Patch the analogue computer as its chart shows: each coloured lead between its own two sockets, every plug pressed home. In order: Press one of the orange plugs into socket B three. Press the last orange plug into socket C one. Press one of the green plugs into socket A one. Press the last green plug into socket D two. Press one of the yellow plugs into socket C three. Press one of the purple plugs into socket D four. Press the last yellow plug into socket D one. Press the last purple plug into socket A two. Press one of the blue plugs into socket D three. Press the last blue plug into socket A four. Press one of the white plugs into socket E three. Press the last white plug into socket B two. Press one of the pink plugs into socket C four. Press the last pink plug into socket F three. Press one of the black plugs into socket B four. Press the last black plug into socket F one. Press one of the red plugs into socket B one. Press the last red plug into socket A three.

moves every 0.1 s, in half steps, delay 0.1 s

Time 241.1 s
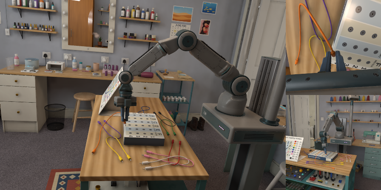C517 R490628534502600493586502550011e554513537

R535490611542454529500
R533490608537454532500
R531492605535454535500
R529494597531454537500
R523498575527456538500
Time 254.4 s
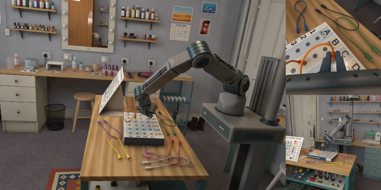C517 R524632562529575560590500456011e562529496

R496512500
R496512500
R497510499
R497512499
R494510494
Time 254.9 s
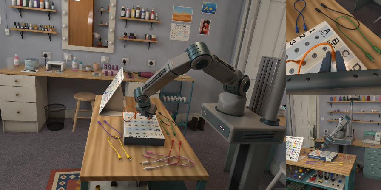C517 R524633563529574560590500456011e561531496

R492508486
R490508483
R491504484
R492506486489500504500
R491508489483500507500
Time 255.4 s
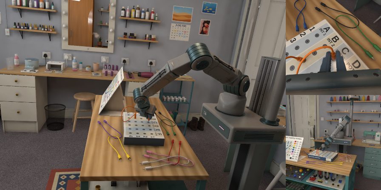C517 R522633560529576559590500456012e561530496

R494510494494500501507
R494510494509500495500
R497510495
R498506497503498498500
hold
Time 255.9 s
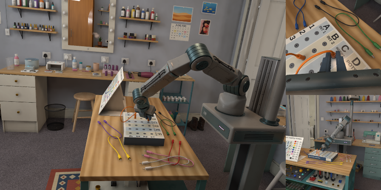C517 R522634559529575560590500456012e561531495

R497506499500500500500
hold
hold
R497514499497500499490
R497524499
R497530499
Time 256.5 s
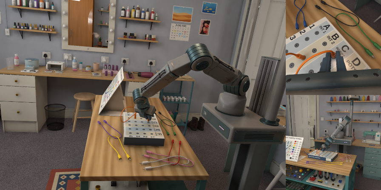C517 R522635559529575560590500456011e561532495

R497532499
hold
hold
R497516499
R497510499
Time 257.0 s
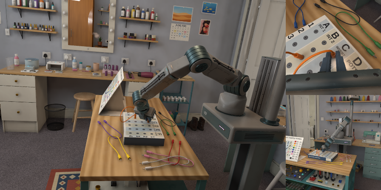C517 R522637559529574560590500456011e560534495

R497508499
hold
hold
R497508499498500501510
hold
hold
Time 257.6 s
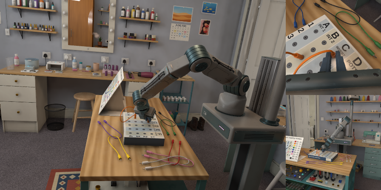C517 R522637559529575560590500456021e560533495

hold
R495490491
R486466476
R479442461
R475428454
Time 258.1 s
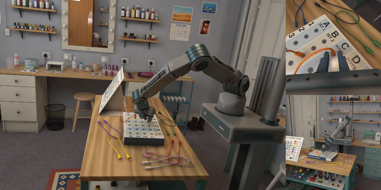C517 R520632556529575559590500456021e563529494

R477416458498500501479
R484404470
R496394486494498501500
R506388499487496505500
R519402509476490510500
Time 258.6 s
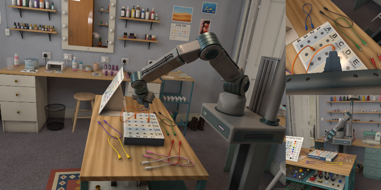C517 R517606548527578557591500458000e574511498

R536430518458484515500
R546458519447482520500
R549480520442482520500
R548494518442480516500
R549500516441480514500
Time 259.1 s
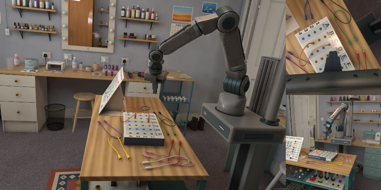C517 R529591552506598520596500472000e594483526

R551502516440480512500
R552500518439480510500
R552500518440480508500
R553502515439478506500
R554510517439478503500
